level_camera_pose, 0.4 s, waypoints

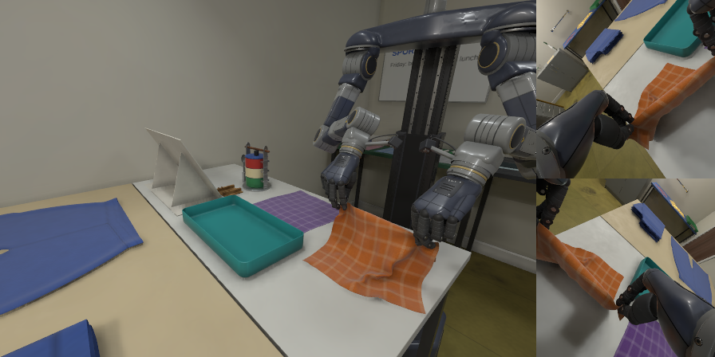R 200 280 613, 5 100 5, -72 7 -69, 0, tips 12 37 124, 23 44 124, 7 49 126, -10 43 56, -22 42 51. L 317 276 430, 5 100 2, 91 -6 40, 0, tips 17 -39 122, 25 -49 125, 5 -42 123, -10 -43 56, -22 -42 51. Base. Camera 399, 0 32 95, 100 0 0
R550570403505600505428507431000t500500500i500500500m500500500r500500500l500500500 L579569357505600502591494540000t500500500i500500500m500500500r500500500l500500500 B500500500

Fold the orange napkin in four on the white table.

R559579412509599509428513431000t509545474i492482490m497478485l501499500 L589579366511599505591488540000t504466480i491524488m497515488
